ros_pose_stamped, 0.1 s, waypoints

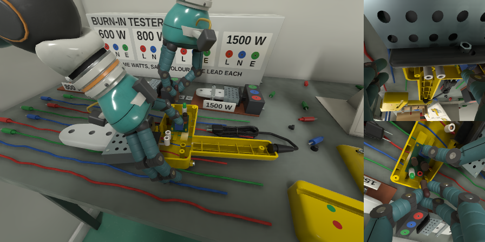R 477 101 100, 0 20 -98, -60 78 16, 0, tips 0 -9 145, 12 12 148, -12 0 143. L 359 76 42, 17 -50 -85, 98 14 12, 110, tips 0 65 145, 12 -62 147, -12 -63 147. Base. Head 14 40. Camera 189 20 246, 75 18 -64, 23 -97 0
right_pose: {position: {x: 0.4767, y: 0.1008, z: 0.1004}, orientation: {x: -0.316, y: 0.944, z: 0.095, w: 0.031}}
right_gripper: {position: 0.0000}
right_thumb: {thumb_x: 0.0000, thumb_y: -0.0086, thumb_z: 0.1454}
right_index: {index_x: 0.0115, index_y: 0.0121, index_z: 0.1475}
right_middle: {middle_x: -0.0115, middle_y: -0.0001, middle_z: 0.1431}
left_pose: {position: {x: 0.3586, y: 0.0764, z: 0.0416}, orientation: {x: 0.642, y: 0.715, z: -0.135, w: 0.240}}
left_gripper: {position: 0.1102}
left_thumb: {thumb_x: 0.0000, thumb_y: 0.0648, thumb_z: 0.1454}
left_index: {index_x: 0.0115, index_y: -0.0625, index_z: 0.1466}
left_middle: {middle_x: -0.0115, middle_y: -0.0625, middle_z: 0.1469}
base: {forward: 0.0000, left: 0.0000, turn_left: 0.000}
head: {pan: 0.237, tilt: 0.697}

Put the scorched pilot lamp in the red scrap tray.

right_pose: {position: {x: 0.4778, y: 0.0959, z: 0.1104}, orientation: {x: -0.319, y: 0.942, z: 0.094, w: 0.034}}
right_thumb: {thumb_x: 0.0000, thumb_y: -0.0016, thumb_z: 0.1424}
right_index: {index_x: 0.0115, index_y: -0.0022, index_z: 0.1412}
right_middle: {middle_x: -0.0115, middle_y: 0.0006, middle_z: 0.1435}
left_pose: {position: {x: 0.3562, y: 0.0778, z: 0.0316}, orientation: {x: 0.632, y: 0.729, z: -0.158, w: 0.209}}
left_gripper: {position: 0.0950}
left_thumb: {thumb_x: 0.0000, thumb_y: 0.0559, thumb_z: 0.1475}
left_index: {index_x: 0.0115, index_y: -0.0619, index_z: 0.1465}
left_middle: {middle_x: -0.0115, middle_y: -0.0629, middle_z: 0.1468}
base: {forward: -0.0006, left: 0.0002, turn_left: 0.000}
head: {pan: 0.227, tilt: 0.696}
